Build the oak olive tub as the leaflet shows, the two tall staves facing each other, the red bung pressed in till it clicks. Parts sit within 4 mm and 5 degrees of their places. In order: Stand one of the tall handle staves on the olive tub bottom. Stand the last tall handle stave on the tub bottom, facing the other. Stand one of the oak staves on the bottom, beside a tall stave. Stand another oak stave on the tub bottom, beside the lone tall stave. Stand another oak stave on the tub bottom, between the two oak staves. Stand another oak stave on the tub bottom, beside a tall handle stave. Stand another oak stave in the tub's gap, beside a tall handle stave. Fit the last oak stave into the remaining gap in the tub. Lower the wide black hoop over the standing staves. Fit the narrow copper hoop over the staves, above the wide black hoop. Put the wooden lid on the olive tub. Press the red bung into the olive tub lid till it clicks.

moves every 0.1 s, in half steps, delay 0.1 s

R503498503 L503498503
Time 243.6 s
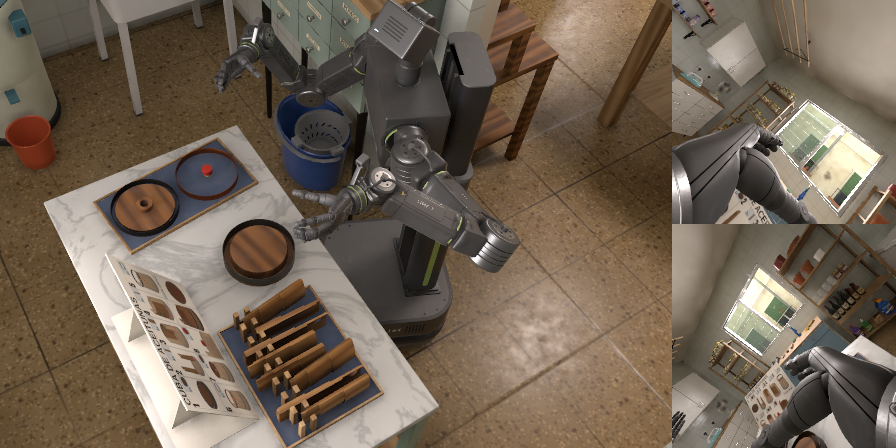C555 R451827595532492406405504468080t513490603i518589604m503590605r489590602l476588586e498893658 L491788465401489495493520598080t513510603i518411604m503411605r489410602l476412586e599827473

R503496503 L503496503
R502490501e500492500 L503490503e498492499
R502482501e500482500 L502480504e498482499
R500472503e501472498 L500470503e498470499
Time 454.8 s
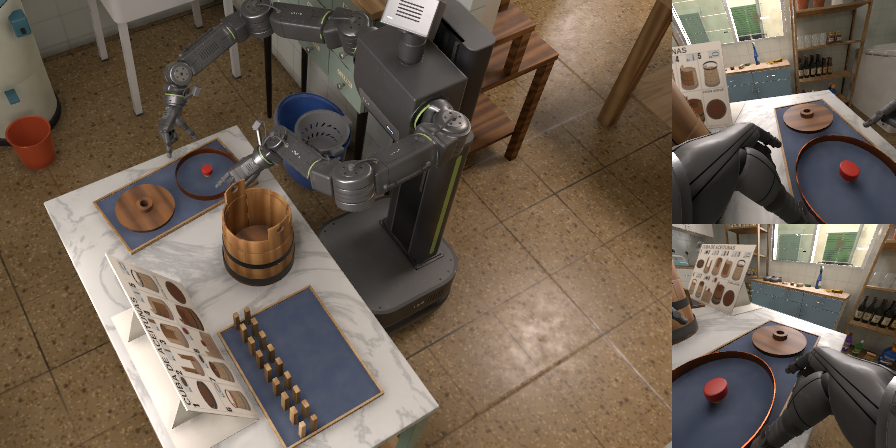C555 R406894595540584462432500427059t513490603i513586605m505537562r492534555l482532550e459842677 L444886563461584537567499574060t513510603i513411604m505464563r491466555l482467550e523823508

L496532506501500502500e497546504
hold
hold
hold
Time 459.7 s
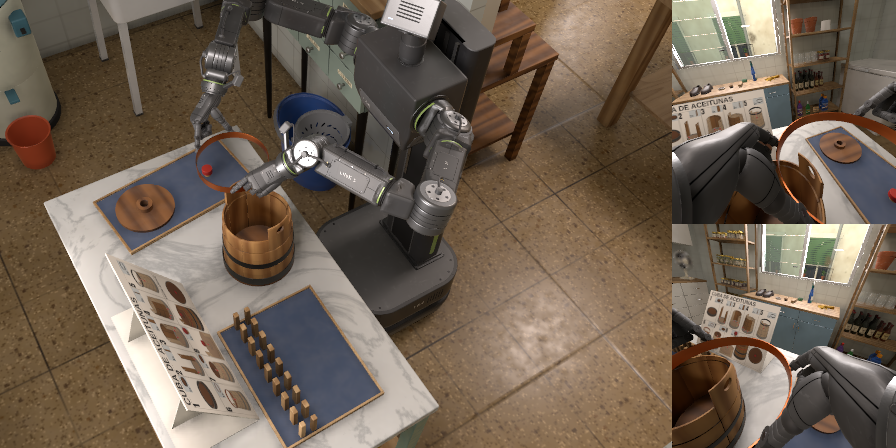C555 R440840550533584457420501440063t511488603i513590603m505537562r492534555l482532550e454813658 L464839520466584542578500562062t512511603i513409603m505464563r491466555l482467550e566810484

R577504400498512501500t512510503i503493503e504480399 L557506400500512500500
R561502423498510501500t512511503e507484415 L543504427500510500500i503509503
R543502447e507488439 L529500453
R525500473497504499500i502492503 L515498480500504500500i503510503
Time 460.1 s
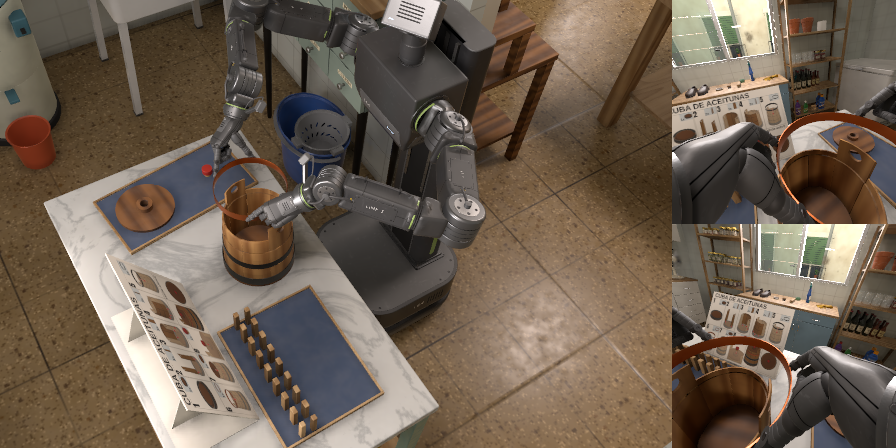C555 R452841533530584455416500446063t512488603i513590603m505537562r492534555l482532550e454808642 L474840500469584545583500556062t512511603i513409603m505464563r491466555l482467550e581816481

Rt512511503 Lt509492503
Rt512512503i502492503 Li503510503
Li503510503
Li503511503
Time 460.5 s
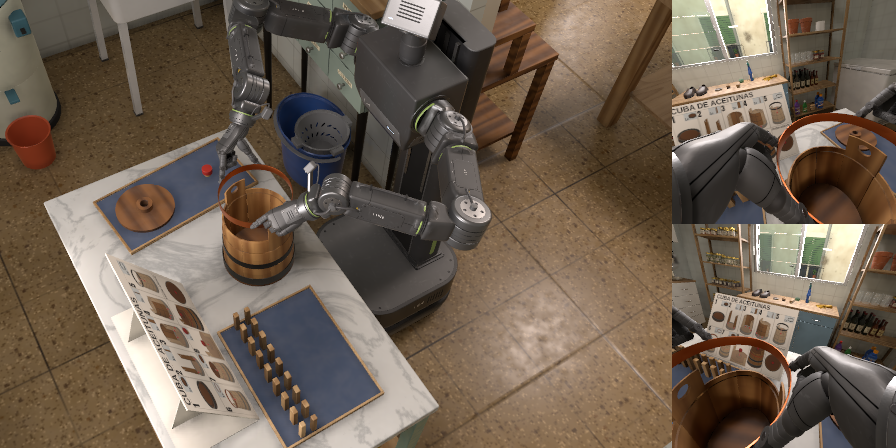C555 R455841530529584454415500447062t512488603i513590604m505537562r492534555l482532550e455807639 L476840497470584545583500555062t512512603i513410603m505464563r491466555l482467550e583816481

Ri502492503 Lt509491503i503512503
Rt511513504 Li503513504
Lt509490503i504514504
hold
Rt512514504 Lt509489503
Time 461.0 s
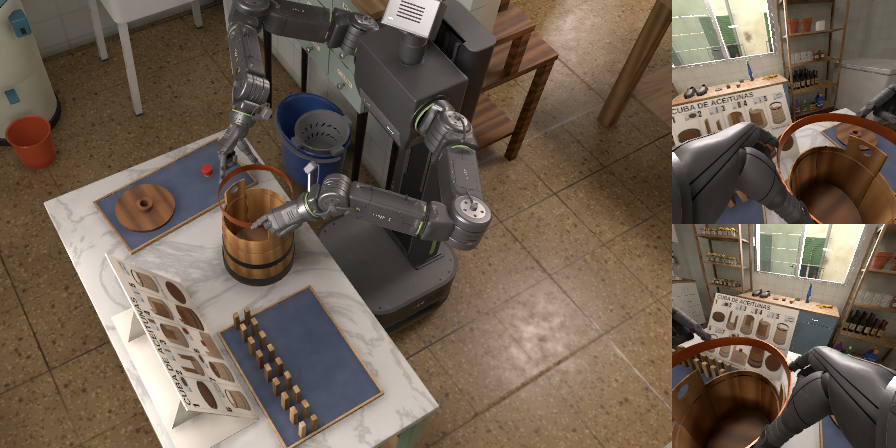C555 R455841530529584454415500447062t512488603i513589604m505537562r492534555l482532550e455807639 L476840497470584545583500555062t513512603i512411604m505464563r491466555l482467550e584816481

R505500497 L499502512
R504506498t512514504 L499508512
R504514498498502501500i502492503 L497516512501500502500t508488503
R504522500t512515504 L498524514
R504526500499502503500 L498528514499502503500
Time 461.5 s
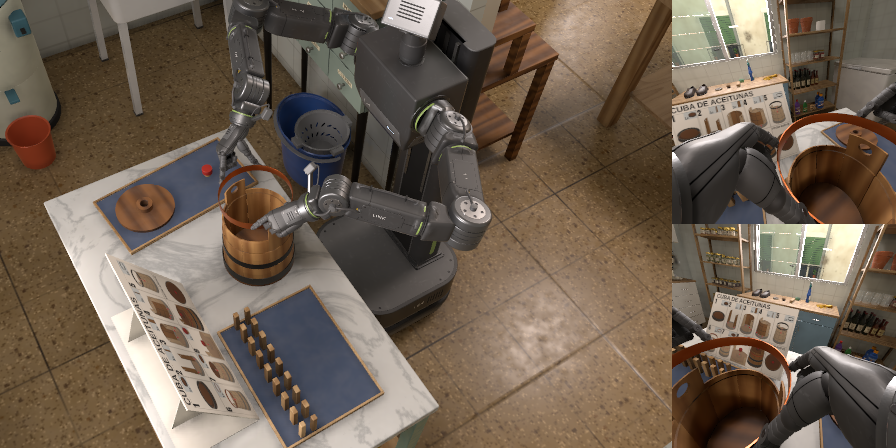C555 R455842530529584454415500447062t512489603i513589604m505537562r492534555l482532550e455808639 L476842497470584545583500555062t513512603i513411604m505464563r491466555l482467550e584817481

R504526500 L498528514
R505528497 L499528512t509488503
R505534496t513515504 L498534510
R505542496 L498540510
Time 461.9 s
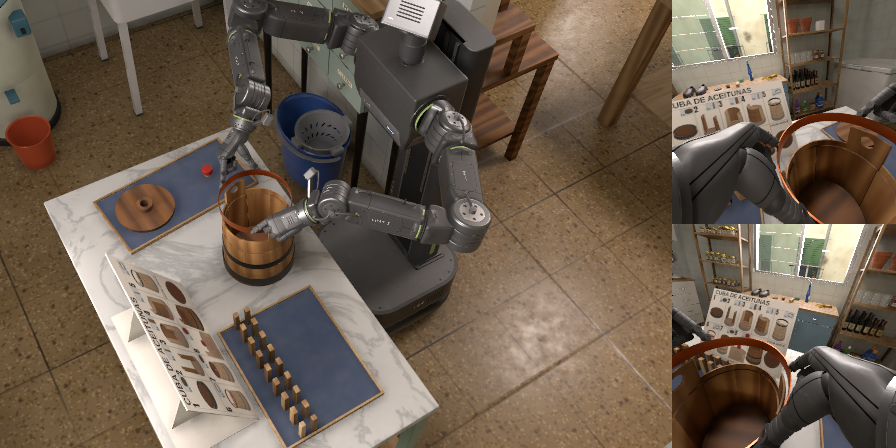C555 R454847530528584454415499447061t512489603i513589604m505537562r492534555l482532550e454810639 L476847497469584545583501555061t513512603i513411604m505464563r491466555l482467550e584819480

R505546496 L499548512t509487503
R505550497t513515503i503492503 L499552512
R505552497e497526488 L499554512
R505554497t513516503e498524486 L499552512
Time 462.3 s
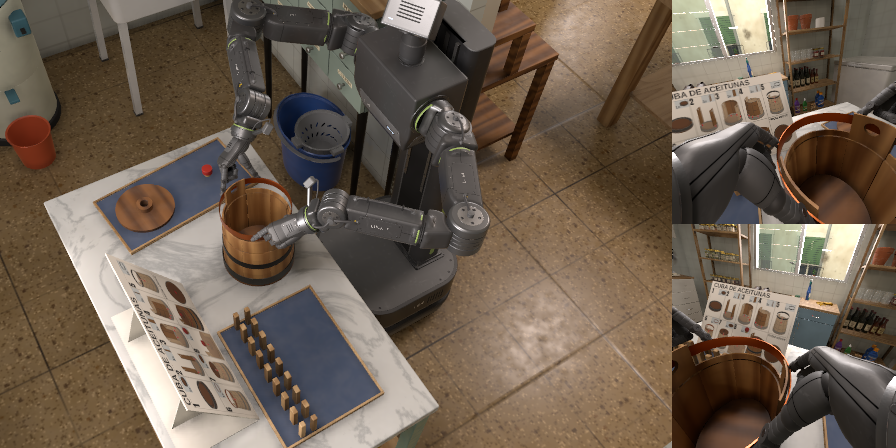C555 R454855530528584454415499447061t512489603i513589604m505537562r492534555l482532550e453815639 L476855497469584545583501555061t513511603i513411604m505464563r491466555l482467550e584822480

R505554497 L499554512
R505548497 L499548512t509488503
R505542497 L499542512t509489503
R505530496t513515503 L499530512t508490503
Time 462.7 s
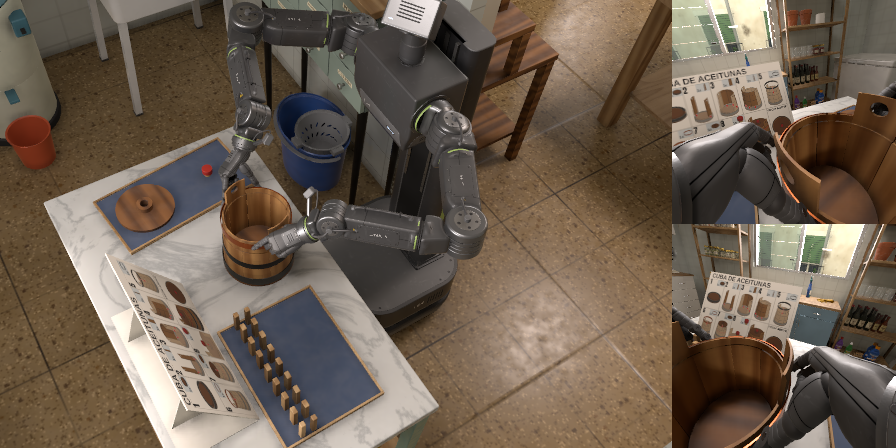C555 R454865530528584454415499447061t513490603i513589604m505537562r492534555l482532550e452819638 L476865497469584545583501555061t513511603i513411604m505464563r491466555l482467550e584825480

R506520495i502491503 L499520512t508491502
R505510496 L499512512t507491502
hold
Lt507491502
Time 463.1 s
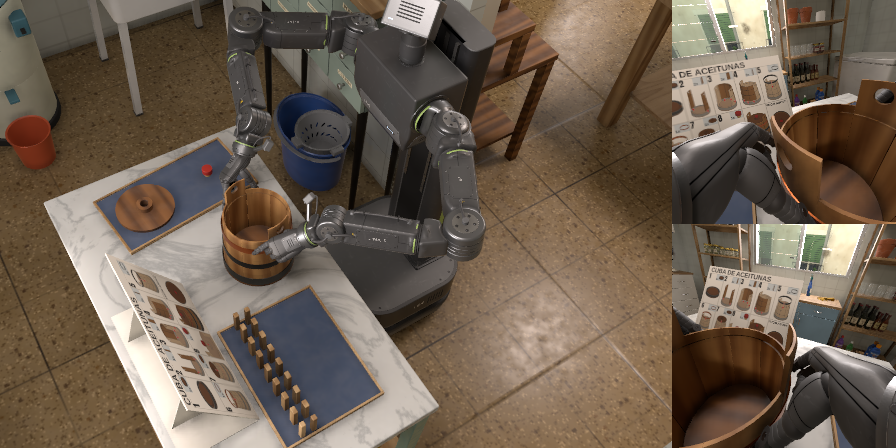C555 R454869530528584454415499447061t512489603i513589604m505537562r492534555l482532550e452822638 L476869497469584545583501555062t513512603i512411604m505464563r491466555l482467550e584826480

Lt506492502
Lt506493501
Lt506494501
Ri502493502
Lt506495501
Rt513516504 Lt505496501
Lt504496500
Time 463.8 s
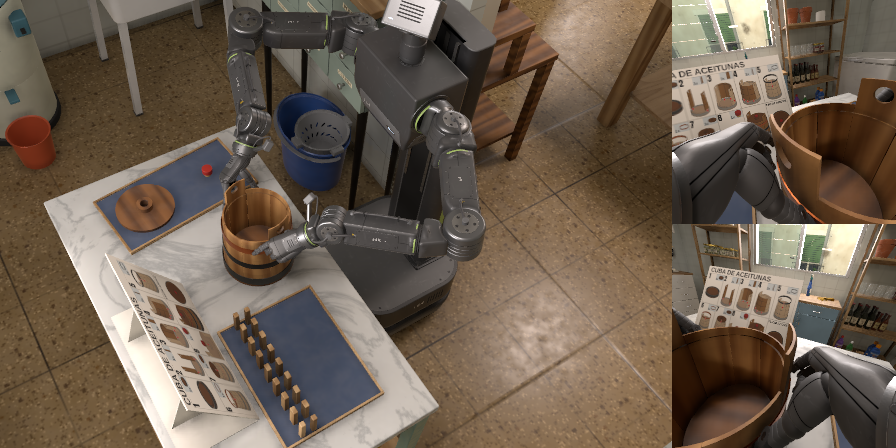C555 R454870530528584454415499447061t513489603i513588604m505537562r492534555l482532550e452822638 L476869497469584545583501555061t512511603i512410603m505464563r491466555l482467550e584827480

Rt513517504 Lt504496500
Li505514504
Lt506496501
Ri503495502 Lt505496501
hold
Rt512518504
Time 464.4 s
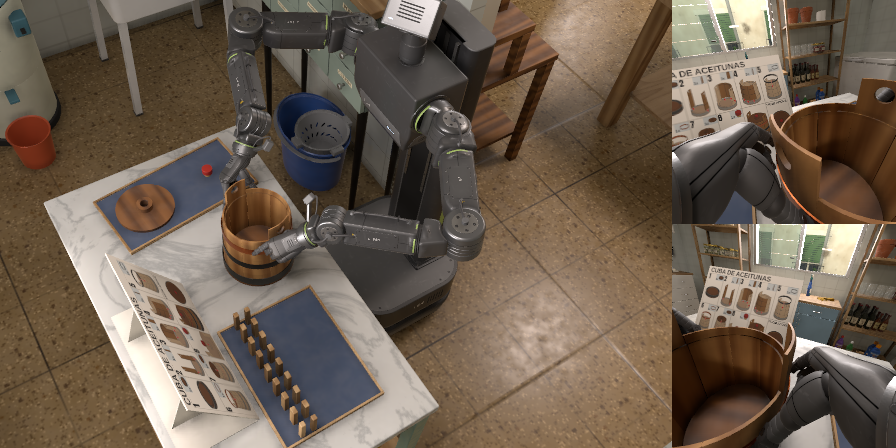C555 R454870530528584454415499447061t514489603i513588604m505537562r492534555l482532550e452822638 L476869497469584545583501556061t512511602i512410603m505464563r491466555l482467550e584827480

Ri502495501
Rt511517503
Li505515504
hold
hold
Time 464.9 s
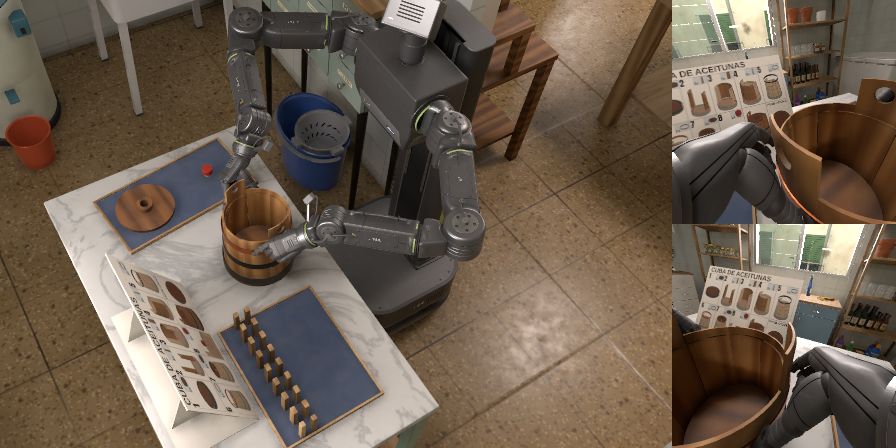C555 R454870530528584454415499447060t513489603i513588604m505537562r492534555l482532550e452822638 L476869497469584545583501556061t511511602i512410603m505464563r491466555l482467550e584827480

Rt511517503i502496501
hold
Ri502496501
hold
Ri502497501
Ri502498500
Rt510517503i502498500
Rt510517504i502499500
Rt510515503i502499500 Li506515504
Rt510514503i502499500
Ri502499500
Rt510513503i502500500
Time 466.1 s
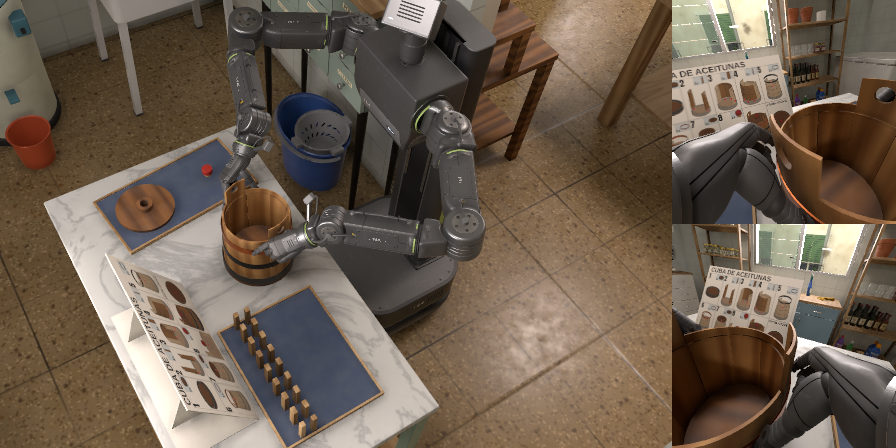C555 R454870530528584454415499447061t512490603i513589604m505537562r492534555l482532550e452822638 L476869497469584545583501556061t512510602i513410603m505464563r491466555l482467550e584827480

hold
Rt511512503
Ri502500500
Rt510511502i502501499
Ri502501499 Li505515504
Ri502501499
Rt511510502i502501499
Ri502501499
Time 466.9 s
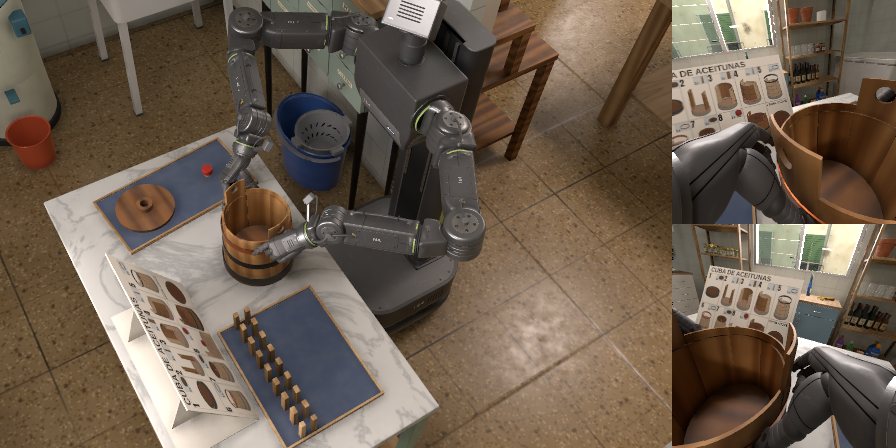C555 R454870530528584454415499447061t512490603i513590603m505537562r492534555l482532550e452822638 L476869497469584545583501556060t512510602i513410603m505464563r491466555l482467550e584827480

Rt511509502i502501499 Li504515504
Ri502501499
hold
Ri502502499
Rt511508502
hold
hold
Rt512508502
Ri503502499
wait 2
Ri502502499
Rt511508502i502502499
Ri502502499
R503498501i502502499 L499498507
R499496507t511508502i502502499 L504498503
R491490518i502502499 L511492490
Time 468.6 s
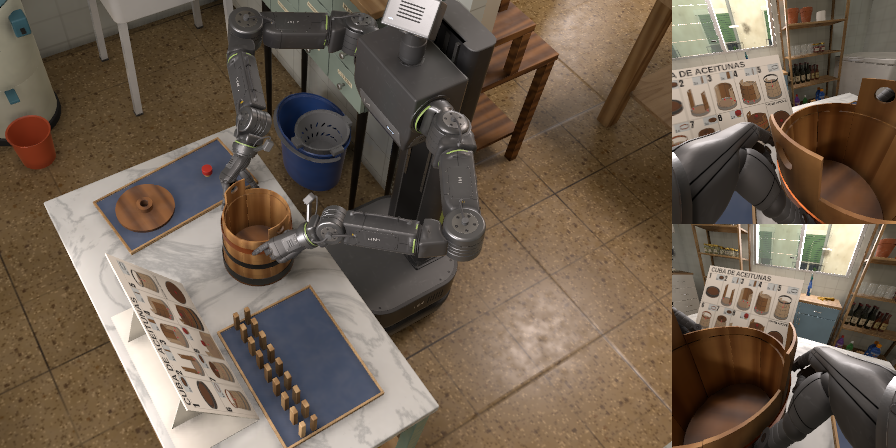C555 R454870530528584454415499447062t513489603i513591603m505537562r492534555l482532550e452822638 L476869497469584545583501555060t512510602i513411604m505464563r491466555l482467550e584827480

R481478531t510507502 L520484477i503513503
R480446533i499501499e502468532 L521456475
R485406525t504503500i498500500e506446526 L518418483500500500500t499501501e515472504
R469416519494504507500t494497500e506458522 L525394488499498498500t497503500i497492498
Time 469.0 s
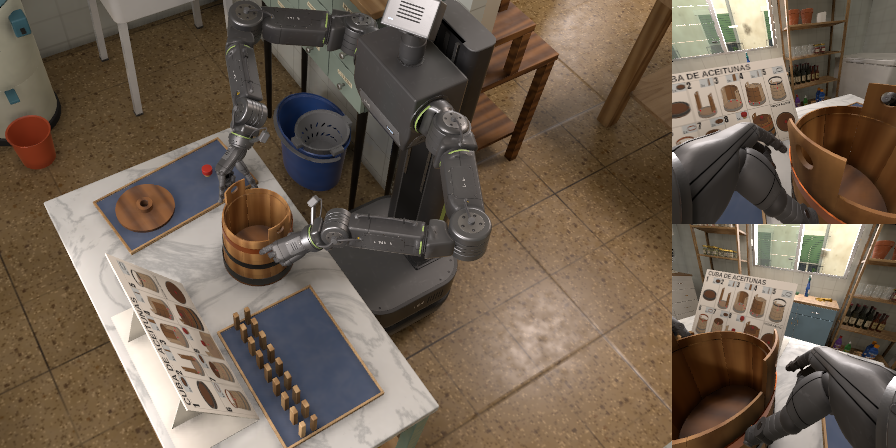C555 R451864535528584454415499447055t523495605i514589604m505537562r492534555l482532550e452820642 L479865493469584545584501555050t516507603i517424607m505464563r491466555l482467550e587826480

R434466520488510517500t491495499 L543392489496494497500t497503500i497488497
R404524525486518522500t491495499 L569406481496494497500i497489497
R388558526486522522500t495497499 L590422476498496496500t499501500i498494498
R387570526490526520500 L601434471501500497500
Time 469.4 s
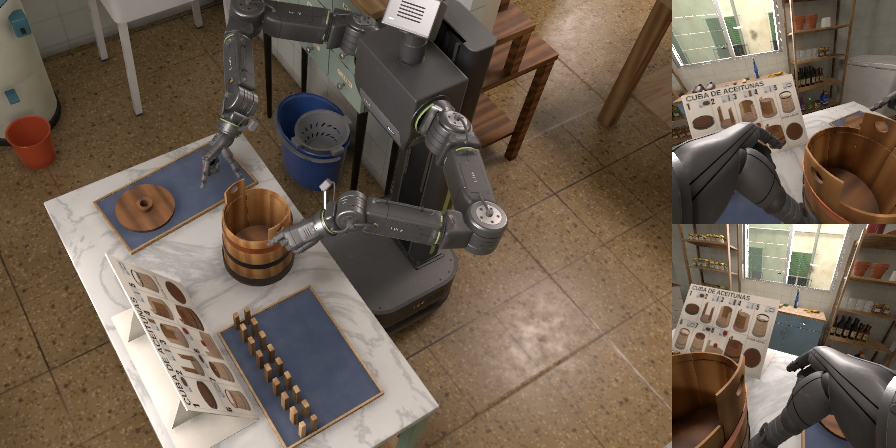C555 R439859538517583447412488454060t514490604i513589604m505537562r492534555l482532550e452817647 L487847490469585543582501558059t513510603i514413604m505464563r491466555l482467550e594821481

R386576525494530516500 L601442471504506498500
R386576525500532509500e497548484 L586454475504510500500i500499500
R383576524505534502500e500536471 L562466482503510501500
R383576524511534495500e500526453 L535480490
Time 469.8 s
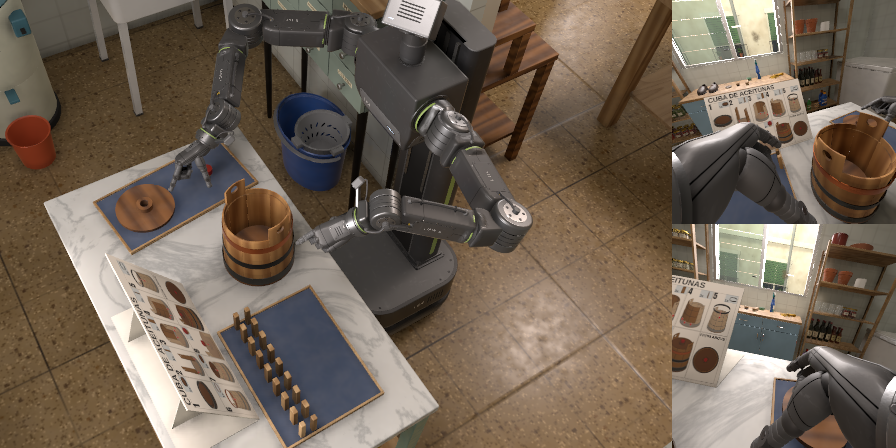C555 R418872542501582443407480470061t513490603i513589604m505537562r492534555l482532550e451828648 L504837485470584545583500555060t513511603i513411604m505464563r491466555l482467550e608823484

R383576524517534490500 L516490497
R385574523523532483500
R390568520526530479500
R410554515521524479500
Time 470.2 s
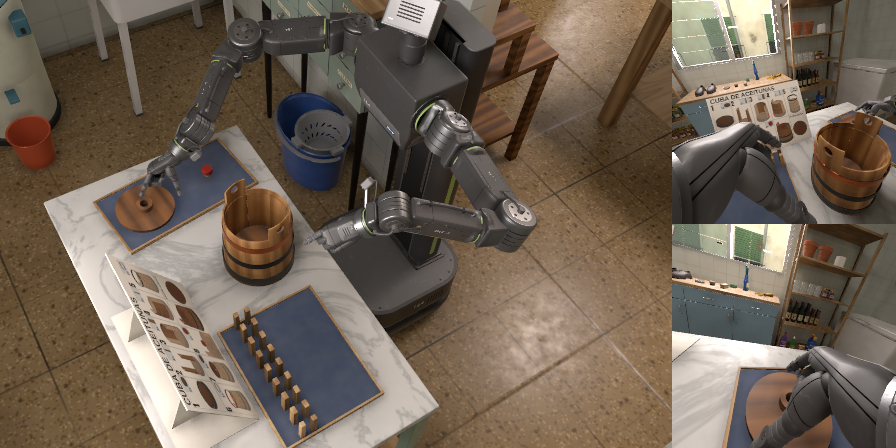C555 R397886546497588453401490487061t513490603i513589604m505537562r492534555l482532550e452832639 L507836484471584546584500554060t513511603i513411604m505464563r491466555l482467550e611824485

R439536511517516483500
R466520507508510489500
R486510507505506496500
R495502504
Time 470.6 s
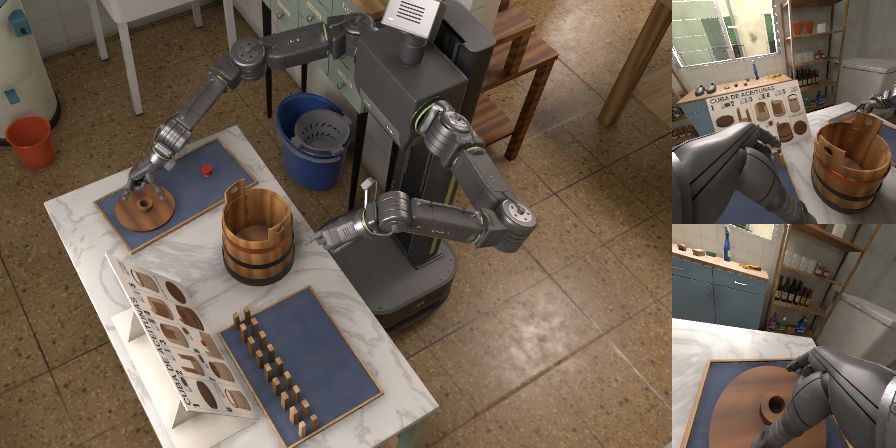C555 R386893547502592462400501496061t513490603i513589604m505537562r492534555l482532550e455836625 L507836483471584546584500554060t513511603i513411604m505464563r491466555l482467550e611824485

hold
hold
hold
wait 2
R501500506 L499498507
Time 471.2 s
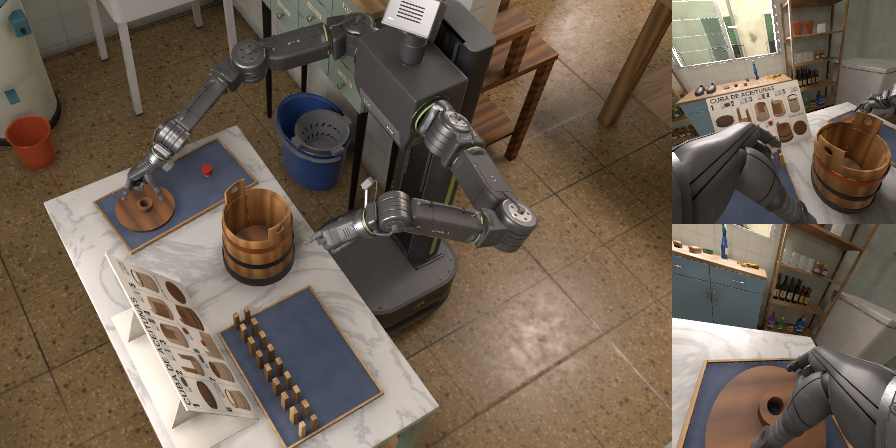C555 R386893547502593462400500496061t513490603i513589604m505537562r492534555l482532550e455837623 L507836483471584546584500554060t513511603i513411604m505464563r491466555l482467550e611824485

L500498509
hold
R503498505
hold
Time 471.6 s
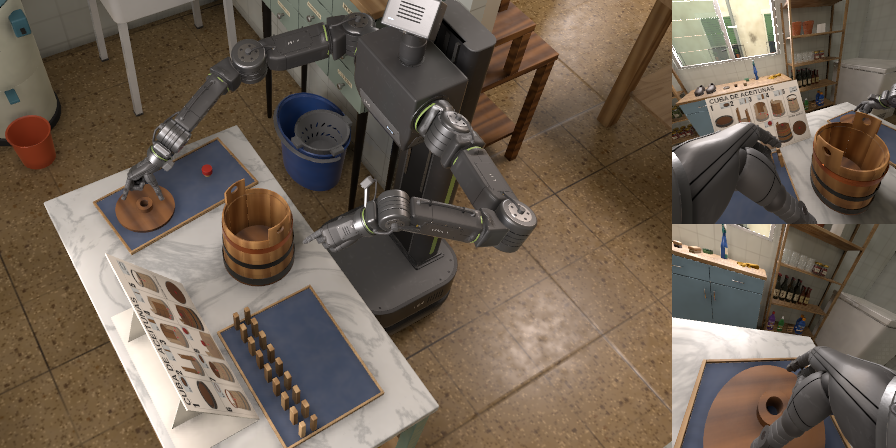C555 R386893548502593462400500496061t513490603i513589604m505537562r492534555l482532550e455837624 L507836484471584546584500554060t513511603i513411604m505464563r491466555l482467550e611824485

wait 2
Ri501500500m500500503
Ri503500500m499503517
Ri505500500m499517534
Ri506500500m500545538
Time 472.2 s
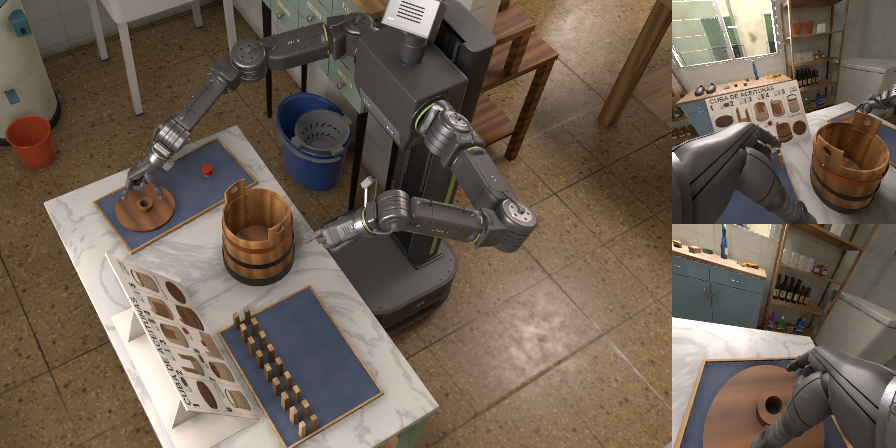C555 R386893548502593462400500496060t513490603i514589604m505537567r492534555l482532550e455837624 L507836484471584546584500554060t513511603i513411604m505464563r491466555l482467550e611824485

Rm501547525
Rm501535509
Rm501517500
hold
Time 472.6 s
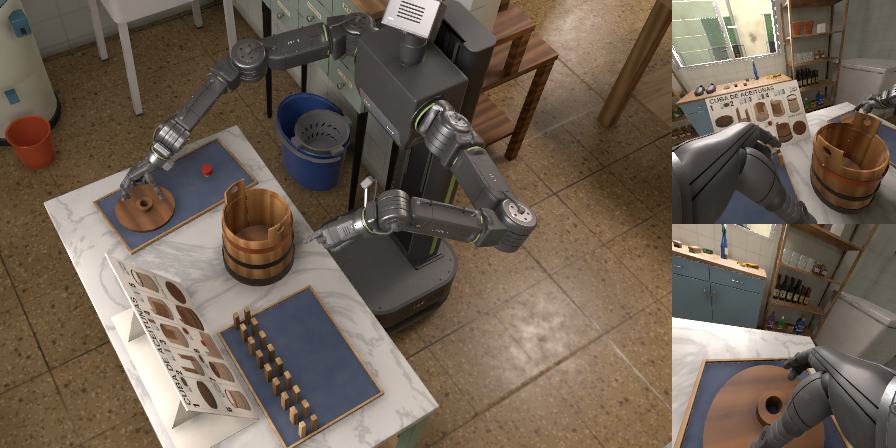C555 R386893548502593462400500496080t513490603i520589604m505583605r492534555l482532550e455837624 L507836484471584546584500554060t513511603i513411604m505464563r491466555l482467550e611824485

Rm500503500
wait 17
Rt499508501i500492501m500496500
R502500504t499509501i500490501m500495500
Rt500508501m500495500
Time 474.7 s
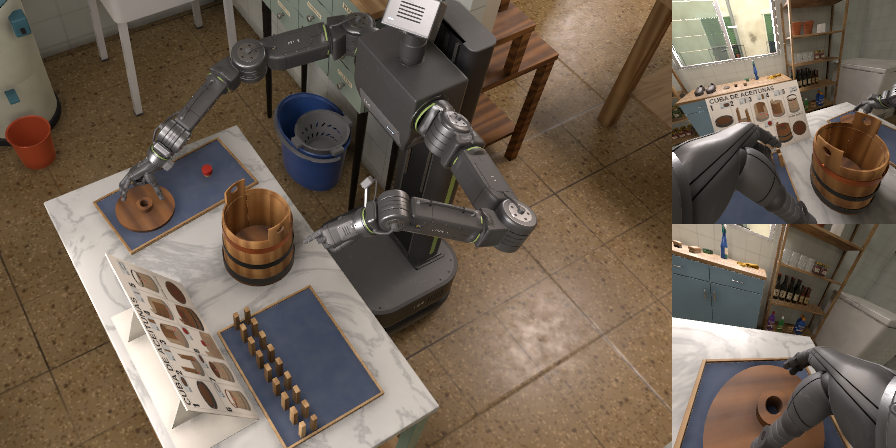C555 R386893548502593462400500496080t513491604i520587604m505589605r492534555l482532550e455837624 L507836484471584546584500554060t513511603i513411604m505464563r491466555l482467550e611824485

Rt500506500i500493500m500495500
R503500501t500505500i500493500m500495500
Rt500505500i500493500m500495500
R502504504t500506500i500493500m500495500
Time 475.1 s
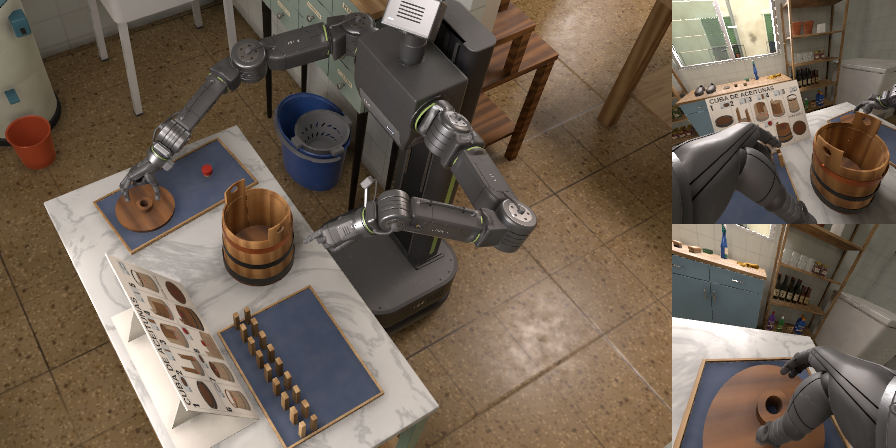C555 R386893548502593462400500496065t513501604i520576605m505582605r492534555l482532550e455837624 L507836484471584546584500554060t513511603i513411604m505464563r491466555l482467550e611824485

R502512504500498500500t500506500i500494500m500495500
R502522504t500505500i500494500m500495500
R501532502t500505500i500495500m500495500
R499530503t500504500i500495500m500495500
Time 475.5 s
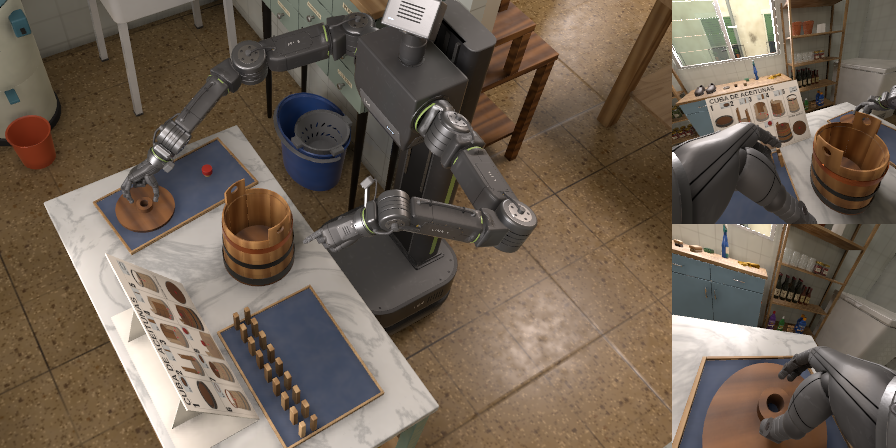C555 R386896548502593462400501496052t513507604i520568605m505576605r492534555l482532550e455838623 L507836484471584546584500554060t513511603i513411604m505464563r491466555l482467550e611824485

R500524504t500504500i500495500m500495500
R502514504t500504500i500496500m500495500
Rt500504500i500501500m500495500
Rt500499500m500495500
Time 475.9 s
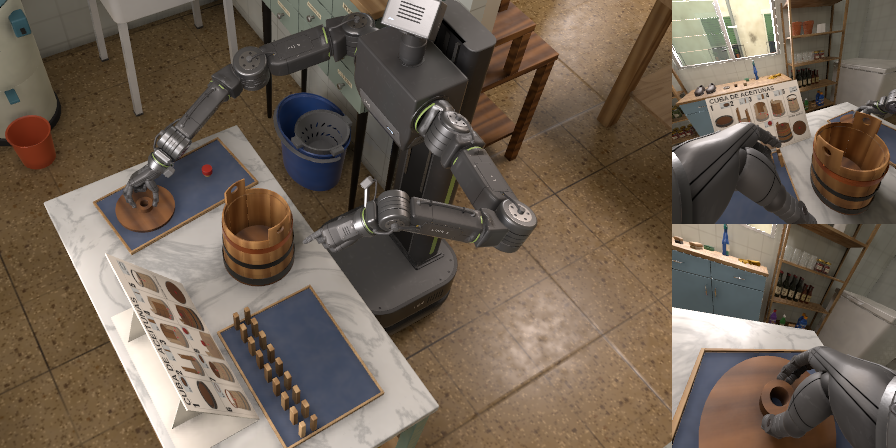C555 R385900548502593462400501495043t513511604i520563605m505570605r492534555l482532550e456841621 L507836484471584546584500554060t513511603i513411604m505464563r491466555l482467550e611824485

Rm500495500
Rm500495500
Rm500495500
Rm500495500
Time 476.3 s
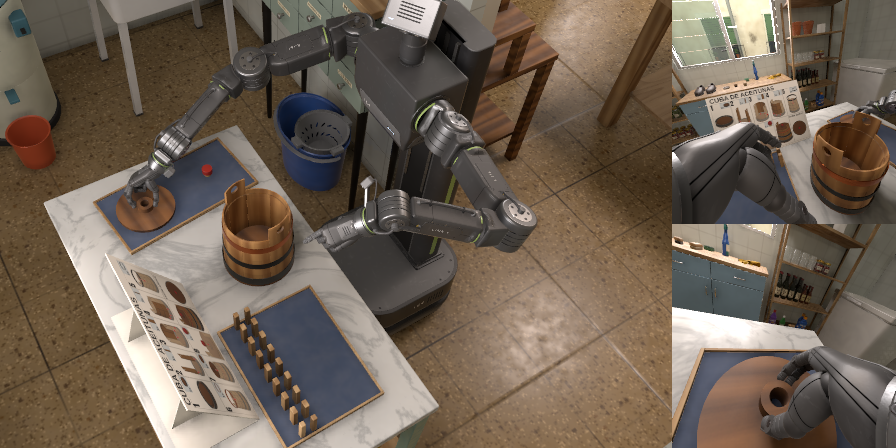C555 R385900548502593462400500496043t513509604i520565605m505565605r492534555l482532550e457841621 L507836484471584546584500554060t513511603i513411604m505464563r491466555l482467550e610824485

Rm500495500
Rm500495500
hold
Rt500505500i500499500m500499500
Rt501515499i500495500m499496499r500500499l500501499
Rt501523497i499491499m499492498r500500497l500500498
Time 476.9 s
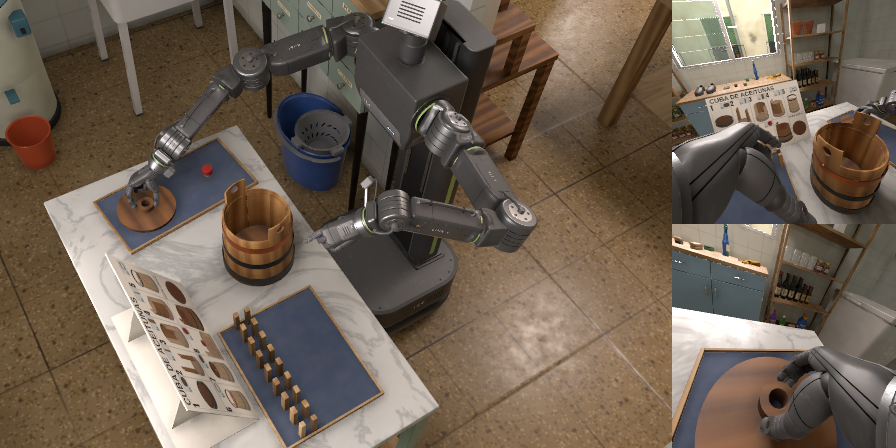C555 R385900548502593462400500496042t513508604i520565605m506561605r492534555l482532550e457841621 L507836484471584546584500554060t513511603i513411604m505464563r491466555l482467550e610824485

R502498504t501524495i499490498m499490496l501500498
R502486504500500500500t501524495i499490498m499486496l501500498
R504468503r500500498l501501498
R509432500500496500500t500516497i499493499m500489497r500500498l500500498e489460518
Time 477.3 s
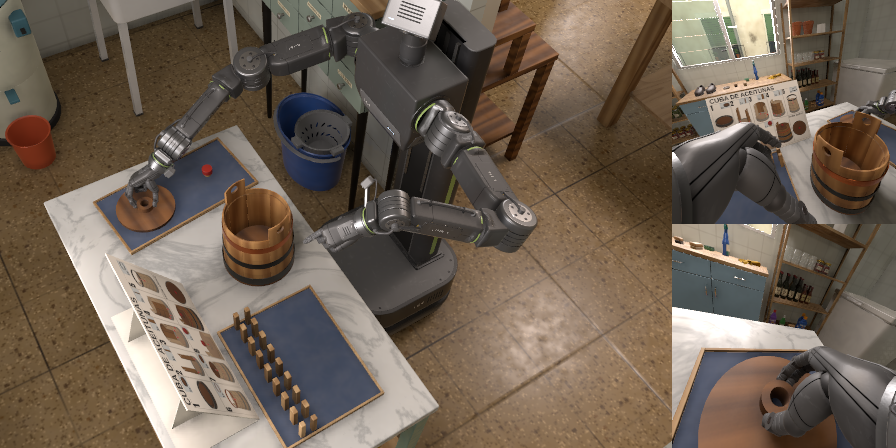C555 R385900548502593462400500495036t513513605i520561605m505562605r492534552l483533547e456841621 L507836484471584546584500554060t513511603i513411604m505464563r491466555l482467550e610824485

R520400495500490500500t501519497i499493499m500488497r500500498l500500498e486442526
R541380488500480500500t501521495i499492498m500487496r500500498l500500498e484428536
R562374478500472500500t501524495i499490498r500500498
R575374472500466500500m500486495r500501498l500501498
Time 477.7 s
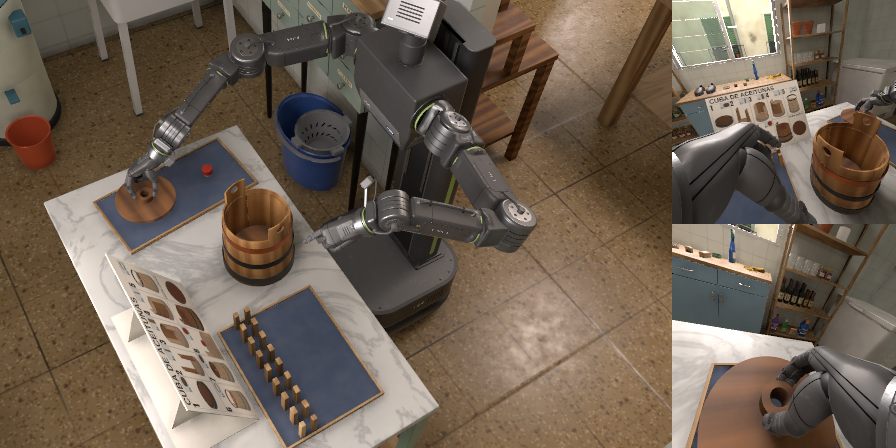C555 R388886547504593463400500490036t513512605i519561605m505561606r492534550l482533545e454832627 L507836484471584546584500554060t513511603i513411604m505464563r491466555l482467550e611824485

R580376469500462500500r500501498
R584378467499460498500
R588382466499458498500
R591386464499456498500e506454499
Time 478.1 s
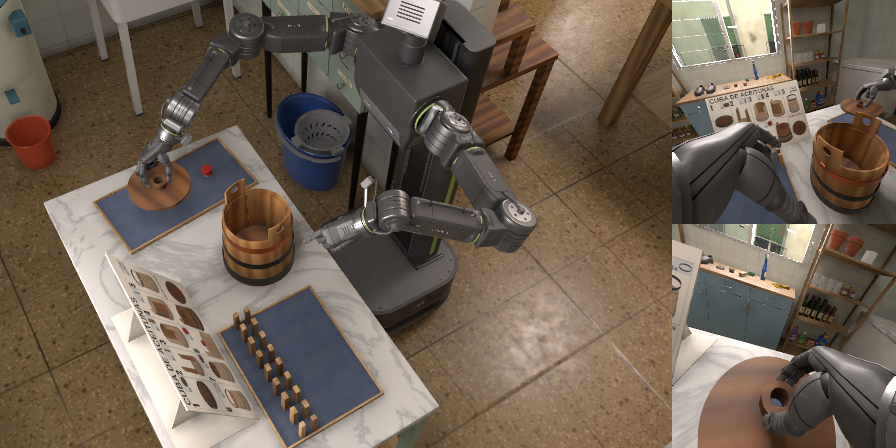C555 R402864541511593465405500469036t512512605i519561605m505561605r492535548l482534543e453821632 L507836484471584546584500554060t513511603i513411604m505464563r491466555l482467550e611824485

R596390460500452500500e510454489
R603400456500450500500
R610412453500446500500
R619428449499442498500 L501498502
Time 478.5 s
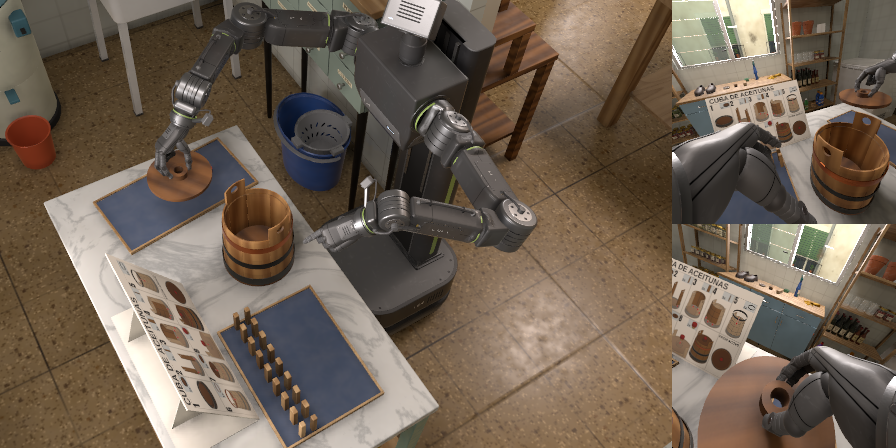C555 R418845534521593469417500445036t512512605i519561605m505561605r492535548l482534543e454813632 L507836484471584546584500554060t513511603i513411604m505464563r491466555l482467550e611824485

R626446448499438498500
R631470445499436498500
R633492445497436499500e514512445
R627510445497440499500e517516441
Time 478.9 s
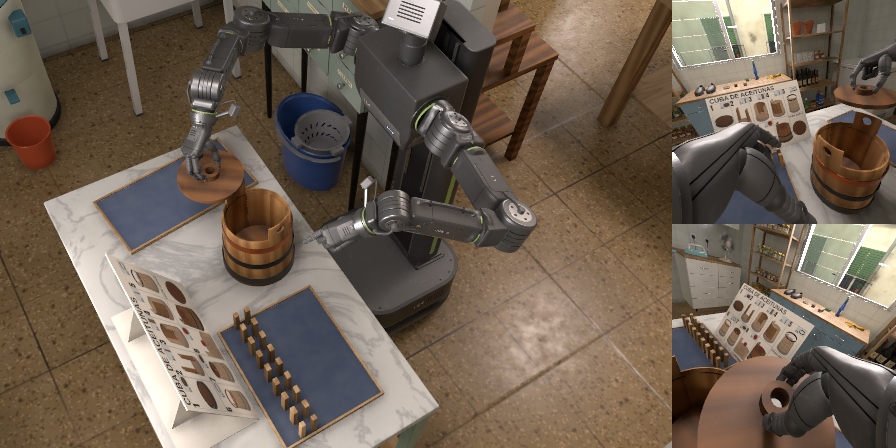C555 R440836524530593479442501419036t512512605i519561605m505561605r492535548l482534543e456811625 L507836484471584546584500554060t513511603i513411604m505464563r491466555l482467550e610824485

R616522450499446498500
R590522462500458500500
R562516476500470500500
R533508489
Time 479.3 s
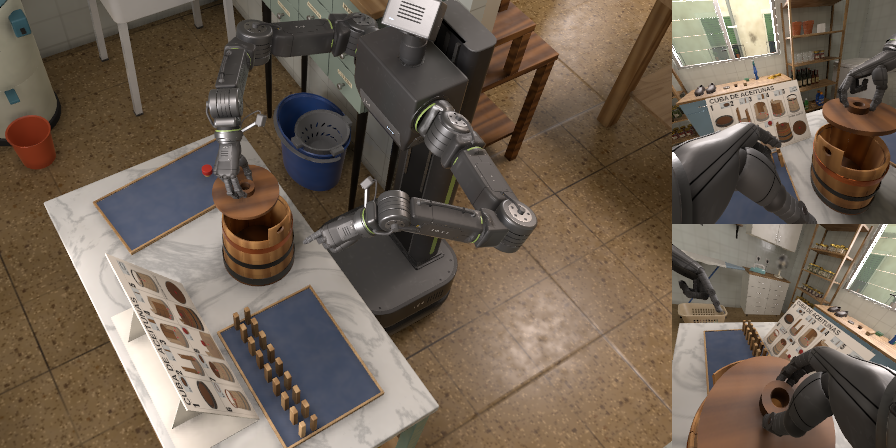C555 R461839515536593490472501404036t512512605i519561605m505561605r492535548l482534543e459814616 L507836484471584546584500554060t513511603i513411604m505464563r491466555l482467550e610824485

hold
R504498503499498498500
R502496504
hold
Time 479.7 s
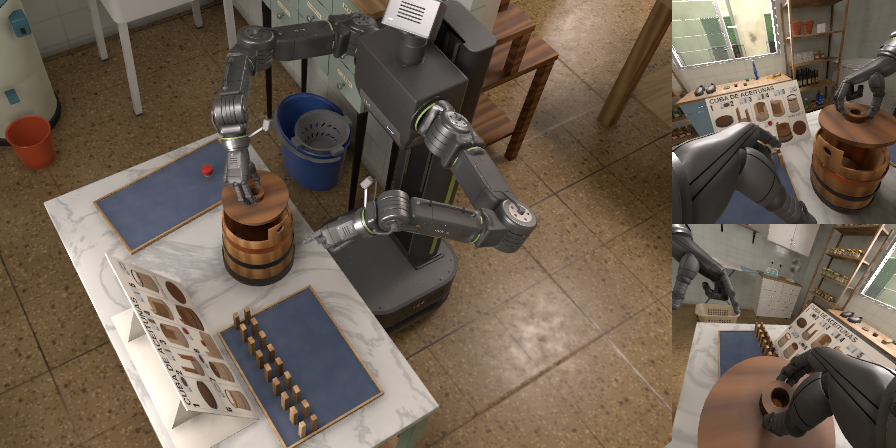C555 R465840514536593493479501402036t512512605i519561605m505561605r492535548l482534543e460816613 L507836484471584546584500554060t513511603i513411604m505464563r491466555l482467550e610824485

R502498504497500499500
R504504503495500498500
R503510501490500498500
R503514501492500497500
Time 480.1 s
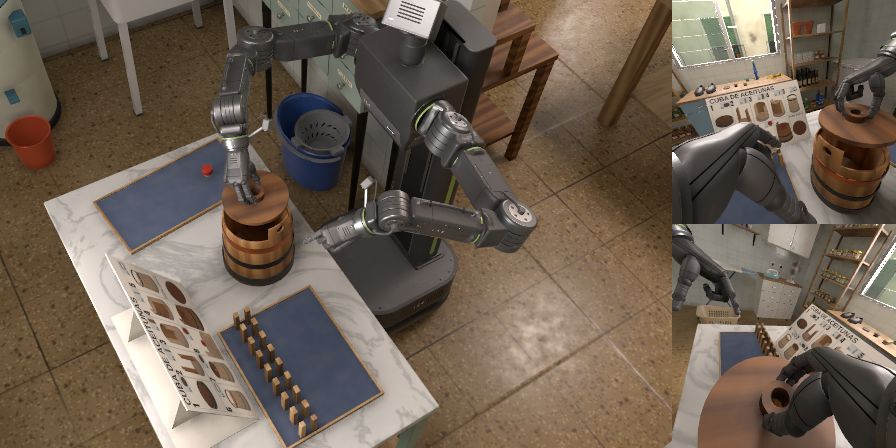C555 R465840514537592492479500402036t512512605i519561605m505561605r492535548l482534543e460816613 L507836484471584546584500554060t513511603i513411604m505464563r491466555l482467550e610824485

R501514502
R500512504497500499500
R498510505
R498508505
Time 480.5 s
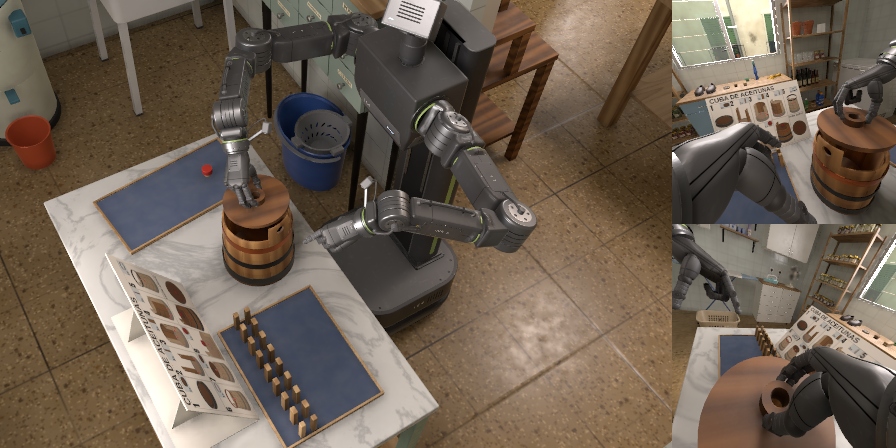C555 R465843513538592488479496402036t512512605i519561605m505561605r492535548l482534543e459819615 L507836484471584546584500554060t513511603i513411604m505464563r491466555l482467550e610824485

R500510504t500524495i499491498r500501499l500501500
R500514504
R502520504502500499500
R504528503504500498500
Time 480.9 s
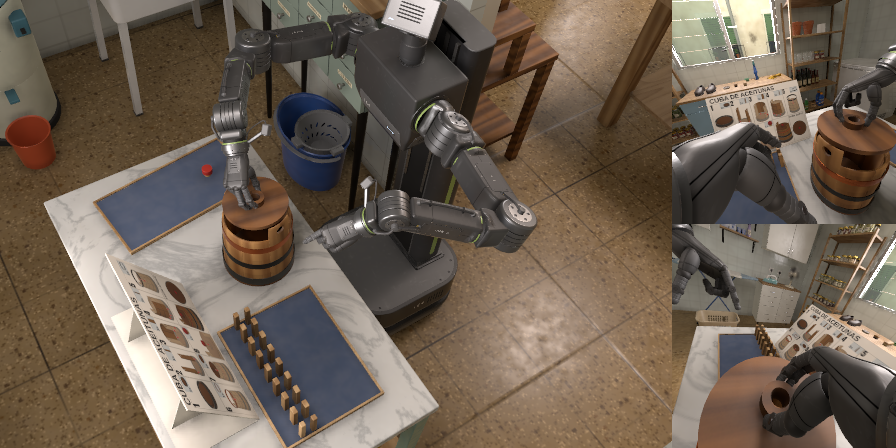C555 R465845513538592488479496402036t512512605i519561605m505561605r492535547l482535543e458820615 L507836484471584546584500554060t513511603i513411604m505464563r491466555l482467550e610824485

R504532500504500498500
R503530501504500498500
R503526501
R501522502
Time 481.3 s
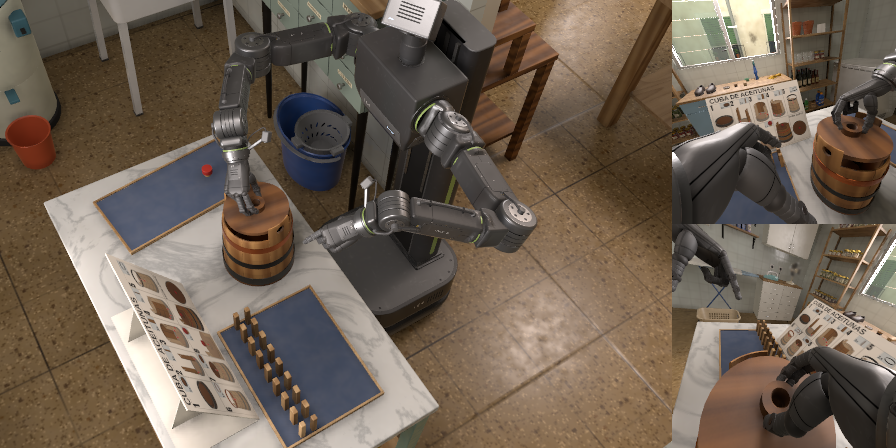C555 R465851513539591490479498402036t511512605i519561605m505561605r492536547l482535543e458823615 L507836484471584546584500554060t513511603i513411604m505464563r491466555l482467550e610824485

R501514502e501504497
R497508504e501500497
R495506504
hold
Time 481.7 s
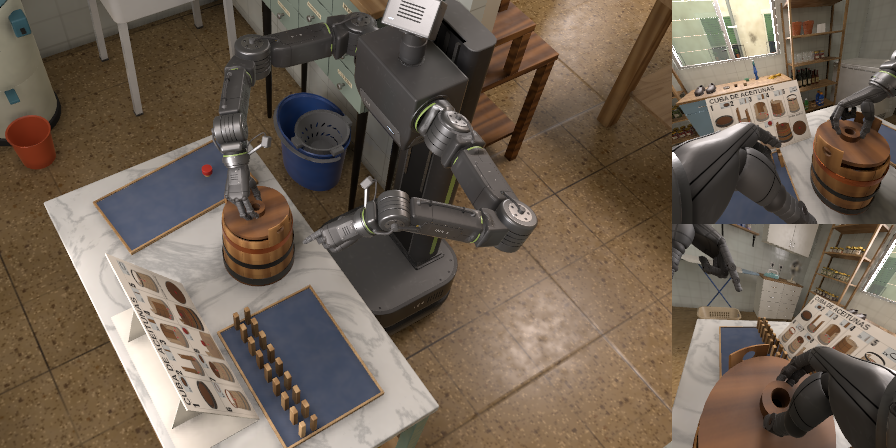C555 R465854513540591490479499402036t511512605i519561605m505561605r492536547l482535543e458824614 L507836484471584546584500554060t513511603i513411604m505464563r491466555l482467550e611823485

R499502503
R500502504
R501502506t502524495r499501500
R500502504501500502500
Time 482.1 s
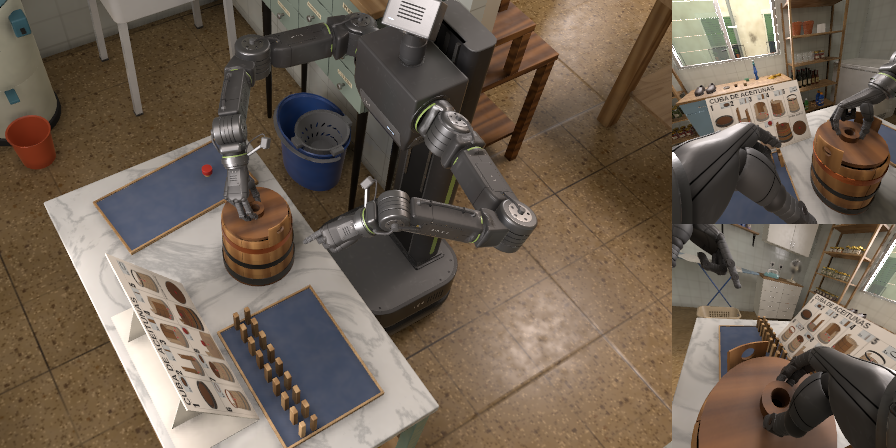C555 R465855513539591490479499402036t511512605i519561605m505561605r492536547l482535543e458825615 L507836484471584546584500554060t513511603i513411604m505464563r491466555l482467550e610824485

R501502502
R501502502
R502504504
R504506505500500504500
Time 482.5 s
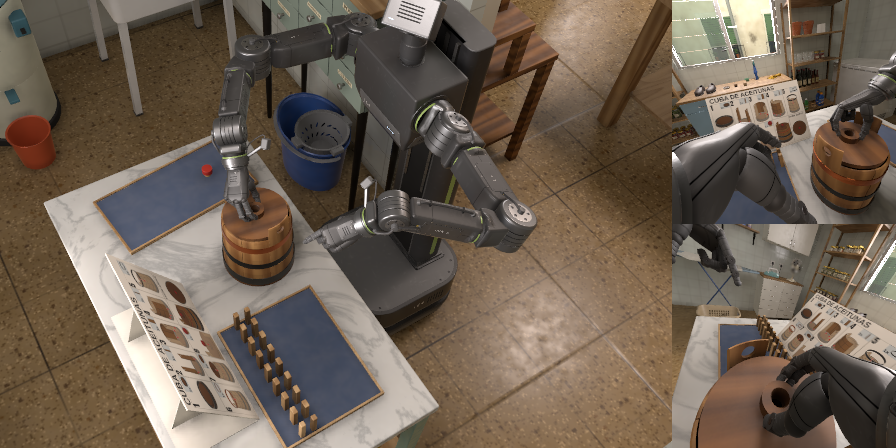C555 R465856513539592491479499402036t512512605i519561605m505561605r491536547l482535543e458825615 L507836484471584546584500554060t513511603i513411604m505464563r491466555l482467550e610824485

R505508502501500506500
R507508501501500506500
R507508501501500506500
hold
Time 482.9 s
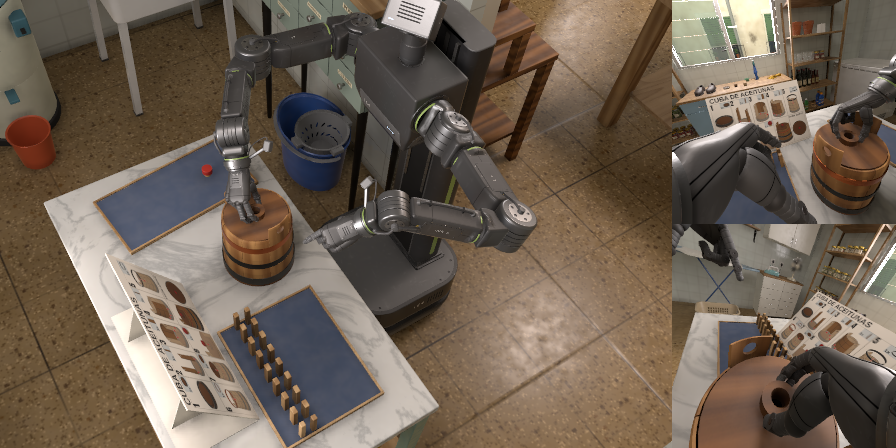C555 R465858513536593491479499402036t512512605i519561605m505561605r491536547l482535543e458825615 L507836484471584546584500554060t513511603i513411604m505464563r491466555l482467550e610824485

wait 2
Rt502518497i499493499m500489497
Rt500506500i500498500m500496499
Rt500499500i500501500m500501500
Rt500499500i500501500m500501500
